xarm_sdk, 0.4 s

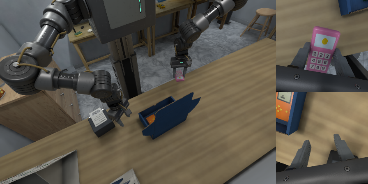R 468 -249 148, 12 8 -99, 53 -85 0, 50. L 382 180 162, 11 -7 -99, -50 -87 0, 49. Base. Camera 834 -292 762, -61 24 -76, 48 87 -11
right.set_servo_cartesian([468.2, -248.7, 147.9, -179.9, -8.3, 32.0])
right.set_gripper_position(388)
left.set_servo_cartesian([382.3, 179.7, 162.1, 179.9, -7.6, -29.8])
left.set_gripper_position(379)
base.move(0.0, 0.0, 0.0)

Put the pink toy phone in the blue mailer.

right.set_servo_cartesian([468.1, -249.2, 147.9, -179.9, -8.3, 32.0])
left.set_servo_cartesian([392.4, 166.2, 158.8, 179.7, -7.1, -26.8])
left.set_gripper_position(290)
